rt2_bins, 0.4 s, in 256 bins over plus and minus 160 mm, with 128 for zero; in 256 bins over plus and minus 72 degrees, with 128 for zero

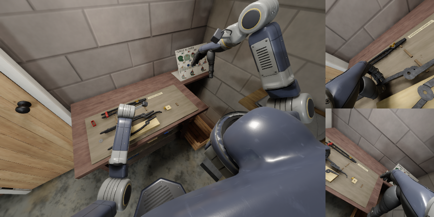R 407 -432 394, 0 0 -100, 100 0 0, 96, tips 15 -12 123, 21 106 124, 4 106 125, -13 107 122, -28 104 102. L 547 -59 83, 1 0 -100, -100 -7 -1, 5, tips 15 -35 124, 24 -55 126, 7 -55 125, -10 -43 56, -22 -42 51. Base. Camera 99 -41 668, 55 -32 -77, -51 -86 0

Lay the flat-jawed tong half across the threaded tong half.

0 128 128 128 128 128 128 0 128 128 128 128 128 128 128 128 128 128 128 128 128 128 128 104 126 120 128 127 130 255 128 128 128 128 128 128 128 128 128 128 128 128 128 128 128 128 128 128
